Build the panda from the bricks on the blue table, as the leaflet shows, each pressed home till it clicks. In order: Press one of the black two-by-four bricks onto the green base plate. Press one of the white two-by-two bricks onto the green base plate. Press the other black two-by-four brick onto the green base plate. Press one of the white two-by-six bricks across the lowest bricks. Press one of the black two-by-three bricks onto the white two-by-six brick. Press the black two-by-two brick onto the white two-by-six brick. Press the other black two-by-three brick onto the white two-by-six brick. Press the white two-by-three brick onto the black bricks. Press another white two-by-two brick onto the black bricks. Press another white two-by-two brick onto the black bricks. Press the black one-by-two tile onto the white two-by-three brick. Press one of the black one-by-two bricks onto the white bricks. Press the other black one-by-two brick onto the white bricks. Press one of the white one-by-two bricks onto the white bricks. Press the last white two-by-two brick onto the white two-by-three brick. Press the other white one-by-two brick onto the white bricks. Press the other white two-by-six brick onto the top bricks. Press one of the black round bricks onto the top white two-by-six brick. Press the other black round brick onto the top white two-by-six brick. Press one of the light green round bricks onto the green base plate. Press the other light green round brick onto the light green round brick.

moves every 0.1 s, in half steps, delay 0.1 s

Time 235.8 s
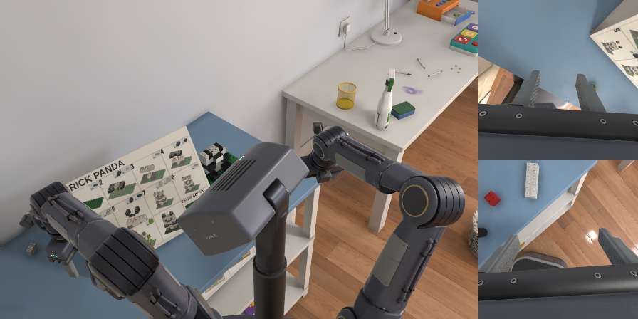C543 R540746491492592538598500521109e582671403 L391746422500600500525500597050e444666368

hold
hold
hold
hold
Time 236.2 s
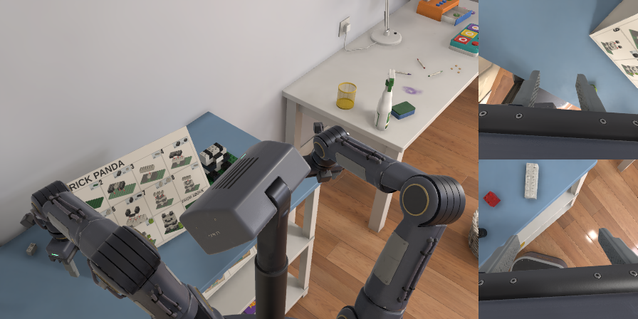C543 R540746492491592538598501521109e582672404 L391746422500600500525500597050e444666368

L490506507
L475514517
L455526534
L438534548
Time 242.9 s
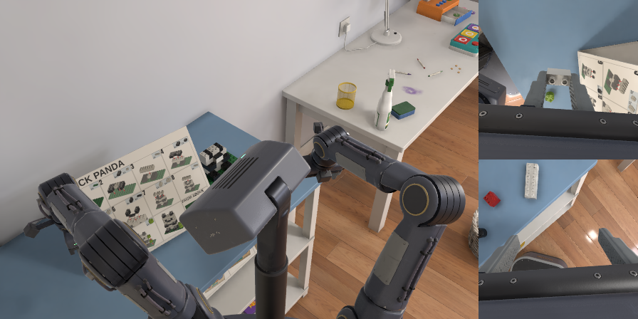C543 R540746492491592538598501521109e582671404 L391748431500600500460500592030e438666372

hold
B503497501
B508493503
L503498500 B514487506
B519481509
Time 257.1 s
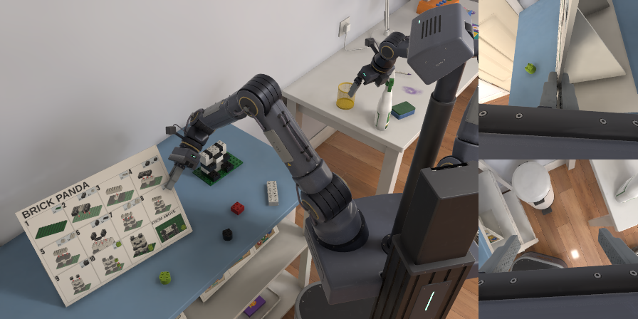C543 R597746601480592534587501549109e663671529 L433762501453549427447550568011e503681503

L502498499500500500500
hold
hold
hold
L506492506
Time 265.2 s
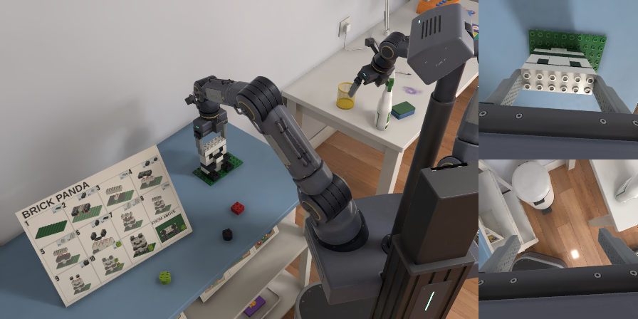C543 R597746601480592534587501549109e663671529 L464770557500600500570500571094e503679497

L503500497
L504502499
L503510501
L502518499
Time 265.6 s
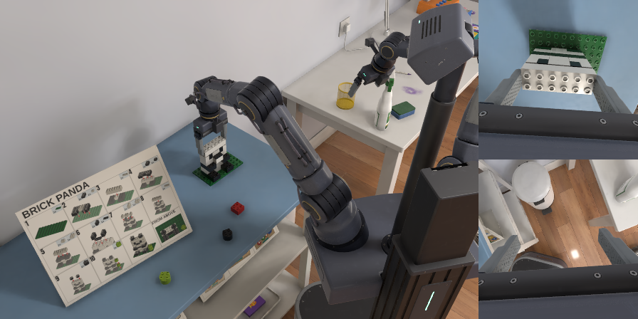C543 R597746601480592534587501549109e663671529 L464770557499600500570501571094e503679497

L502526499
L502534499
L502538499499500498500
L502540499
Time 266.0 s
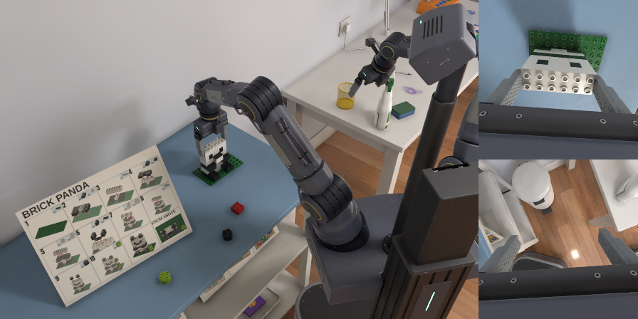C543 R597746601480592534587501549109e663671529 L464771557499600500570501571094e503679498

hold
hold
hold
L502520499
L501504497499500498510
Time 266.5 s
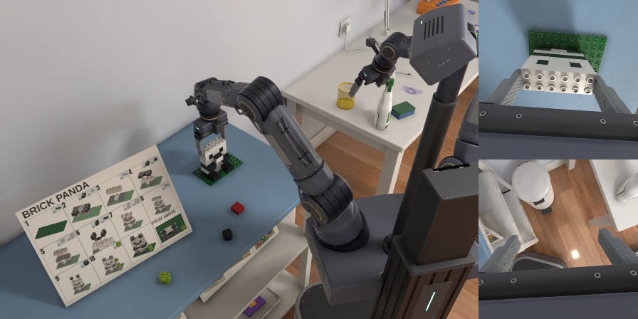C543 R597746601480592534587501549109e663671529 L464771557499600500570501571094e503679498

L501500497
L503498497
hold
hold
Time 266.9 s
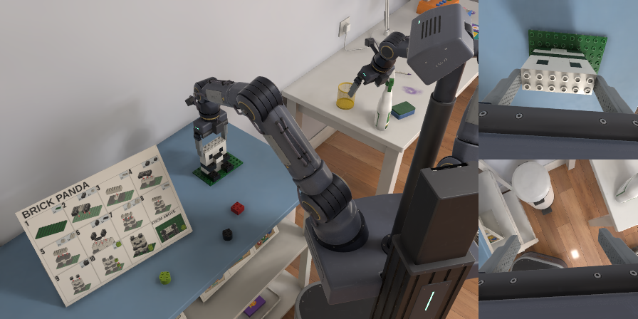C543 R597746601480592533587501549109e663672529 L464771557499600500570500571104e503679497

hold
L502496499
L500484500
L504470499500500500497
L520462498500502500500
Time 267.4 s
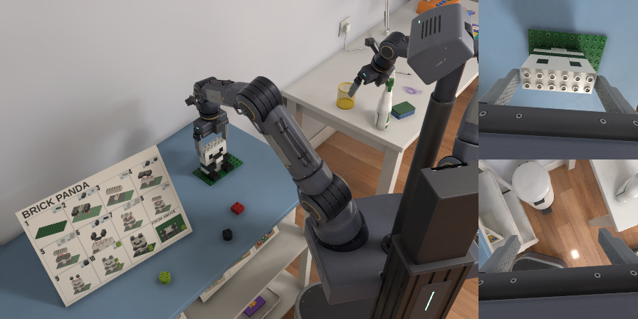C543 R597746601480592534587501549109e663671529 L464770557500600500570500571104e503679497

L542464495500504500500
L576486495500508500500
L601508494500512500500
L613526494500514500480
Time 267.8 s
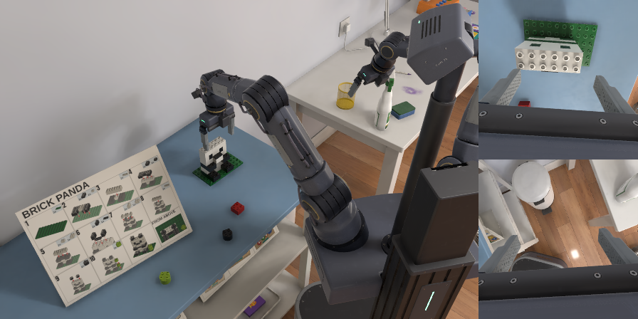C543 R597746601480592534587501549109e663671529 L473764557500600500572500569101e508675493

L615532493500512500472
L619536492499510498500
L617536493500510500492
L615536493500510500500
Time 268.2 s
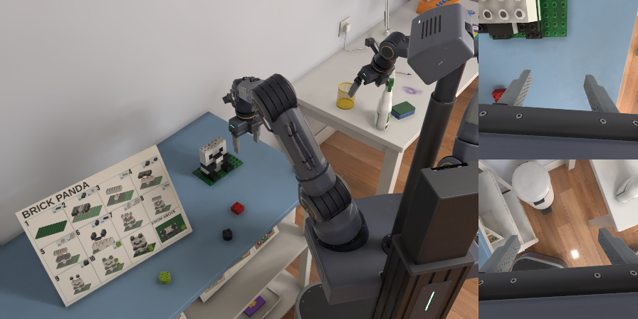C543 R597746601480592533587501549109e663671529 L500772555500600500579500562067e513672490

L613534494499510498491
L617536493499512498500
L611538493502512499494
L599538494502510499500
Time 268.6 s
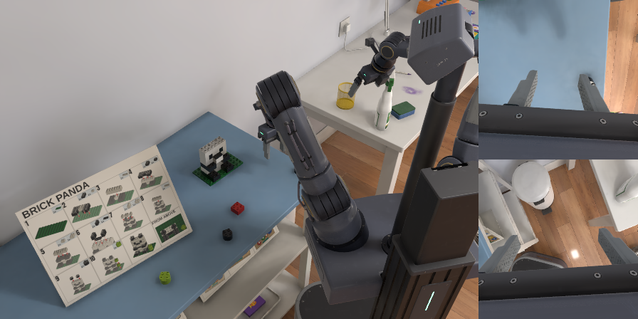C543 R597746601480592534587501549109e663671529 L520778554500600499583501556056e515672493

L582534495499508498500
L555528495
L530520497
L511510496502500499500
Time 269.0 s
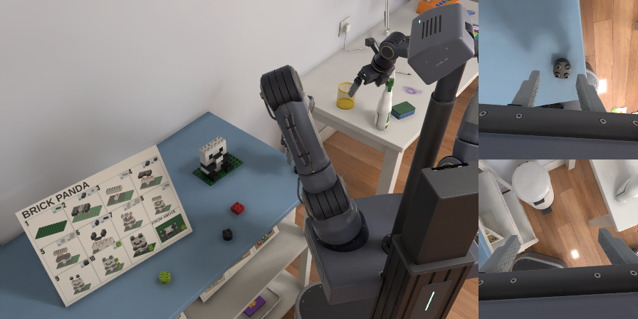C543 R597746601480592534587501549109e663671529 L537786554500600499586500551050e517673501

hold
hold
hold
hold
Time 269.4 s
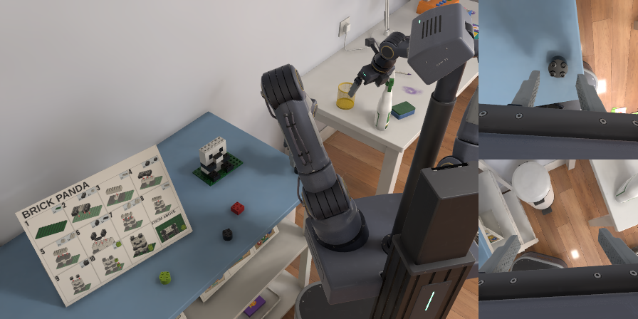C543 R597746601480592534587501549109e663671529 L539787553500600500586500551050e518673502

hold
L500500500
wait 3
L498510501
L498522501
L498532501e492514530
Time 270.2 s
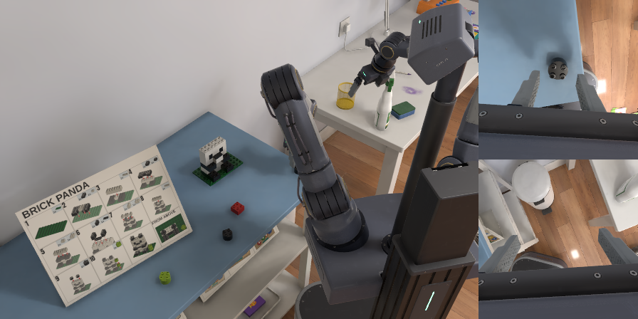C543 R597746601480592534587501549109e663671529 L538789554500600500586500551050e517673503

L499532498
L499530498
L501524497
hold
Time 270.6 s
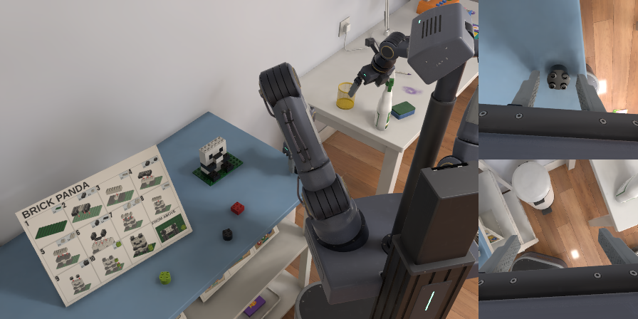C543 R597746601480592534587501549109e663671529 L538795554500600500586500551050e516676509

L501504497500500500460
L499498498500500500460
L499498498500500500460
L500498500500500500460
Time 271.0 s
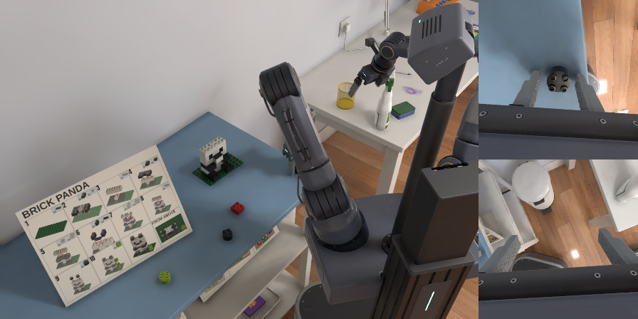C543 R597746601480592534587501549109e663671529 L538796554500600500586500551041e517676510

L502500499500500500467
hold
L501496497
L499482498
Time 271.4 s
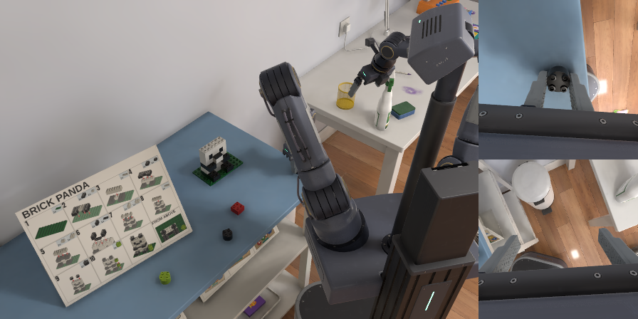C543 R597746601480592534587501549109e663671529 L538796554500600500586500551030e517676510

L495462497500498500500
L477436495500494500500
L455420489500492500500
L423422482500490500500
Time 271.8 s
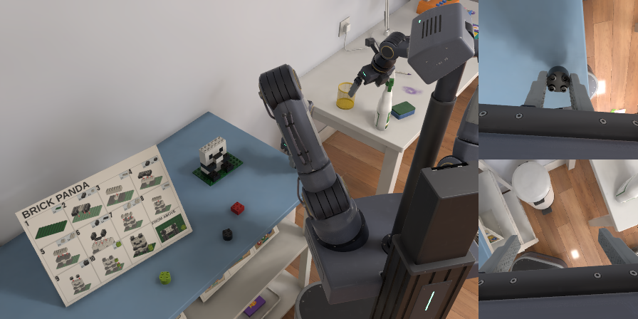C543 R597746601480592533587501549109e663671529 L535787553500600500584500554030e516674503

L399436477500488500500
L383448480500488500500
L376456486499490503500
L372458500499490503500
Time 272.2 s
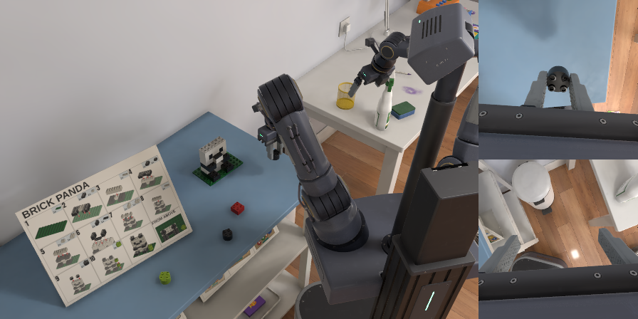C543 R597746601480592533587501549109e663671529 L514774550501600501580499560030e515670486

L374458514500488500500
L378458532500488500500
L386462544499490503500
L396466549501490502500
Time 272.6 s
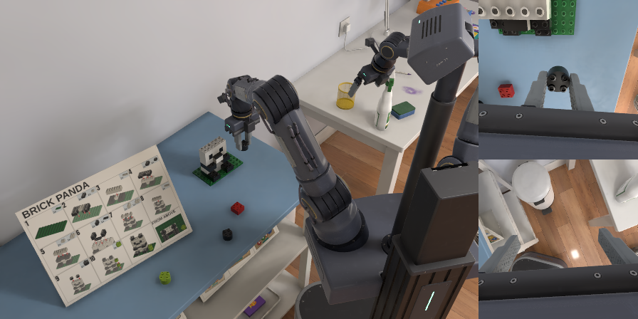C543 R597746601480592534587501549109e663671529 L488765554501600500575499566030e513671487

L409474545501490502500
L439490532501492502500
L464502520
L483504507
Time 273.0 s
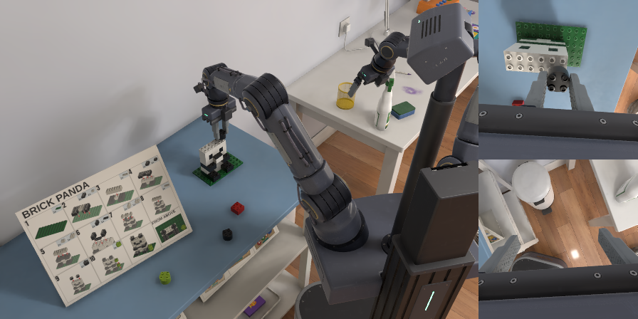C543 R597746601480592534587501549109e663671529 L471762562500600500571500571030e507676497

hold
hold
hold
hold
hold
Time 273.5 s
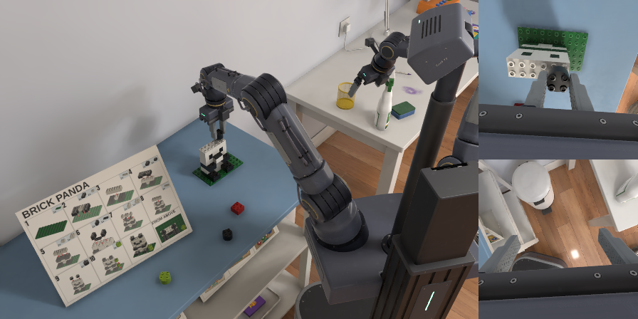C543 R597746601480592534587501549109e663671529 L470762563500600500571500571030e506677498

hold
L504496499
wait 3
L501508497
L501516497
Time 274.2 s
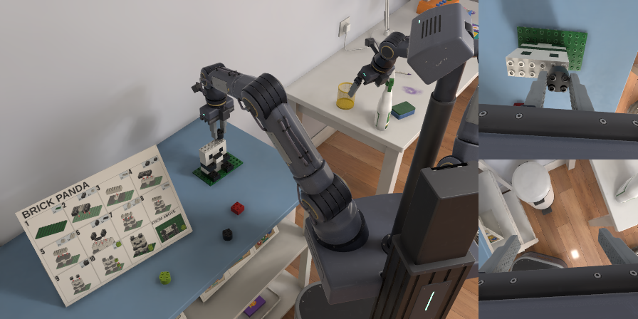C543 R597746601480592534587501549109e663671529 L470762563500600500571500571030e506677498

L499514498
L499508498
L503502497
L506500498
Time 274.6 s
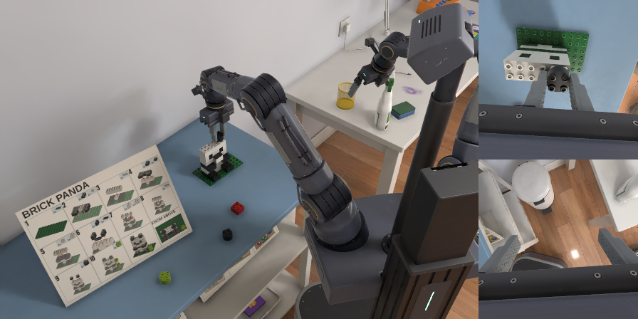C543 R597746601480592534587501549109e663671529 L470765563500600500571500571030e506678499

L504498501
L501500502
hold
L499502498
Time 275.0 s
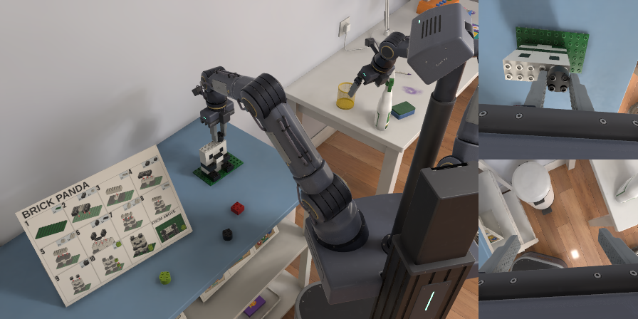C543 R597746601480592534587501549109e663671529 L470765563500600500571500571030e506678499

L501512496
L501520496
L501520496
hold
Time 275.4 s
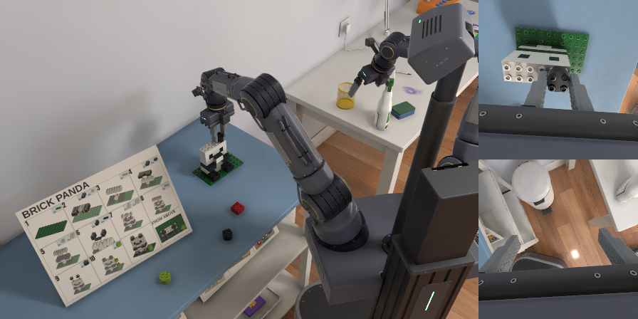C543 R597746601480592534587501549109e663671529 L470766563500600501571500571030e505678499

hold
L501508497
L501500497499500498511
L503498497
hold
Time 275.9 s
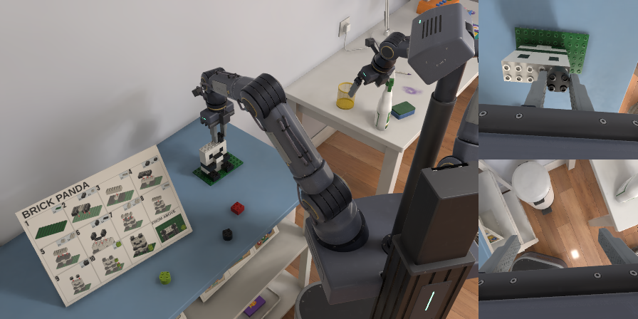C543 R597747601480592533587501549109e663671529 L470766563500600500571500571030e505678499

hold
L502494499
L502480499
L501466496501498502500
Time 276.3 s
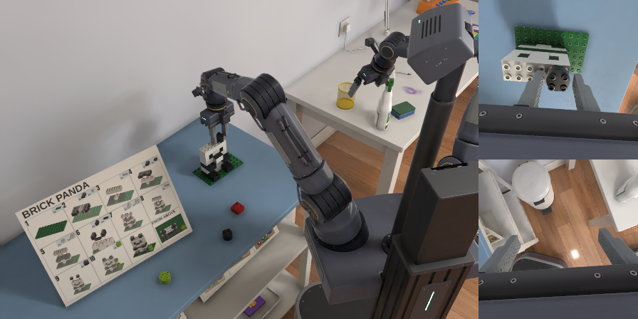C543 R597746601480592534587501549109e663671529 L470766563500600500571500571041e505678499

L502462474501488502500
L506470446500476500503
L509492415500460500500
L511516396500448500500
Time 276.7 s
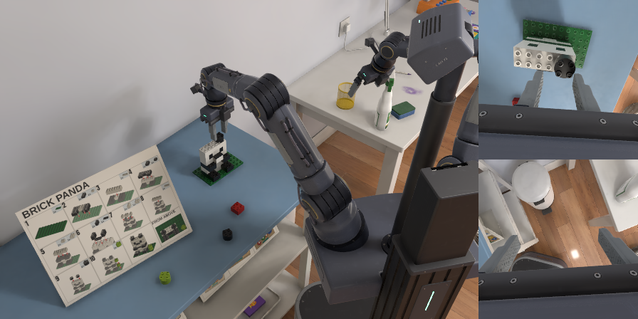C543 R597746601480592533587501549109e663671529 L471760558500600500564500577041e508675494

L512534383500446500500
L512540377499448498500
L513542374499450498500
L514542376500450500503
